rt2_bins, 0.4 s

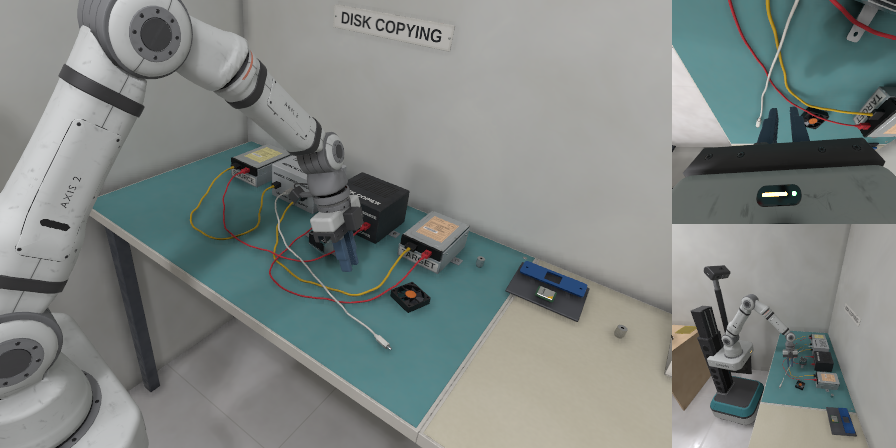R 599 -94 91, 9 -33 -94, 97 26 0, 17. Base. Camera 44 -546 637, 63 56 -54, 70 -72 7

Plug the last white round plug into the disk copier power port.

0 103 53 123 128 128 68 216 128 128 128
